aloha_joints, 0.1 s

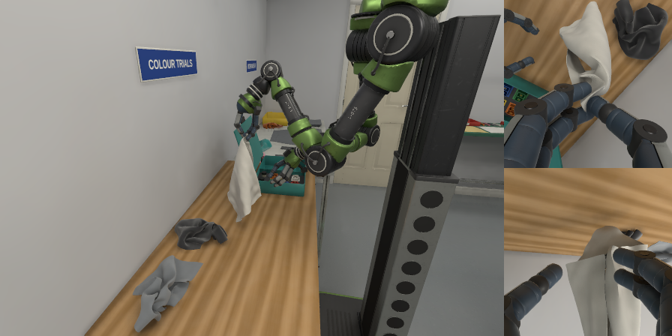R joints -52 -21 121 -56 -87 -48, 403 -35 1037, 64 26 -72, -39 92 -1, 50, tips 0 -34 145, 12 32 147, -12 33 147. L joints -35 20 122 -41 -109 -138, 503 17 1232, 13 -3 -99, 86 51 10, 0, tips 0 5 145, 12 -5 148, -12 1 146. Torso joints 799. Base. Camera 276 944 1494, 20 -90 -38, -98 -21 0
[-0.612, 0.346, 2.129, -0.720, -1.900, -2.409, 0.00, 0.000, 0.005, 0.145, 0.012, -0.005, 0.148, -0.012, 0.001, 0.146, -0.914, -0.367, 2.106, -0.980, -1.521, -0.831, 0.39, 0.000, -0.034, 0.145, 0.012, 0.032, 0.147, -0.012, 0.033, 0.147, 0.799, 0.000, 0.000, 0.000]

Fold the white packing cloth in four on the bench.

[-0.638, 0.373, 2.084, -0.731, -1.897, -2.384, 0.00, 0.000, -0.016, 0.134, 0.012, 0.015, 0.138, -0.012, 0.015, 0.138, -0.927, -0.349, 2.095, -0.987, -1.554, -0.783, 0.40, 0.000, -0.034, 0.146, 0.012, 0.033, 0.147, -0.012, 0.033, 0.147, 0.799, 0.000, 0.000, 0.000]
